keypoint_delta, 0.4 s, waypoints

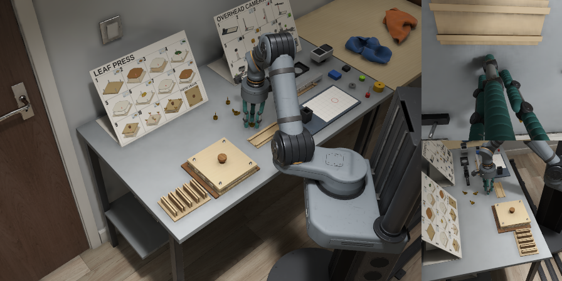R 170 1241 1333, 1 100 1, -9 1 -100, 31. Base. Camera 2057, 1 71 71, 100 -1 0

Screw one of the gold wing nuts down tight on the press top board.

R500501500498499478502499521 B500500500
